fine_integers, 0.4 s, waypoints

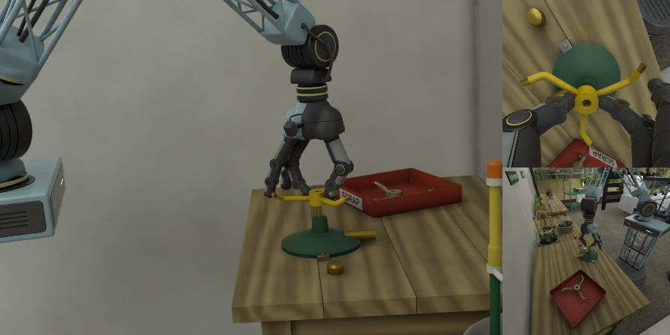R 676 -55 117, 0 1 -100, -67 74 0, 29, tips 0 -27 175, 30 95 177, 0 25 177, -30 95 176. Camera 309 -1335 466, 18 96 -22, 98 -20 -8
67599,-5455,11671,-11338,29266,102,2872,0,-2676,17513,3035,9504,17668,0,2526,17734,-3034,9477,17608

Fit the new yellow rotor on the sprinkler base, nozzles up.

67581,-5444,9768,-11343,29255,94,1373,0,-65,16450,3034,9509,17630,0,-1579,15735,-3034,9569,17581
